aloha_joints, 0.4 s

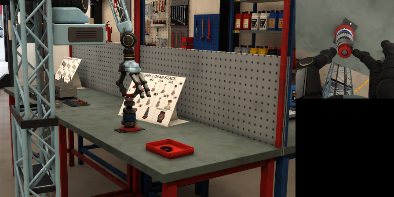R joints -59 55 -22 122 75 18 28, 452 321 202, 0 -1 -100, 55 -84 1, 42, tips 0 -34 176, 30 100 174, 0 31 177, -30 101 173. Torso joints 872. Camera -356 -1657 544, 41 89 -17, 91 -42 1
[-1.026, 0.961, -0.377, 2.138, 1.316, 0.313, 0.492, 0.27, 0.000, -0.034, 0.176, 0.030, 0.100, 0.174, 0.000, 0.031, 0.177, -0.030, 0.101, 0.173, 0.872]

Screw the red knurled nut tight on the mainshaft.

[-0.900, 0.932, -0.238, 2.136, 1.119, 0.208, -0.134, 0.29, 0.000, -0.034, 0.175, 0.030, 0.123, 0.158, 0.000, 0.031, 0.177, -0.030, 0.122, 0.159, 0.872]
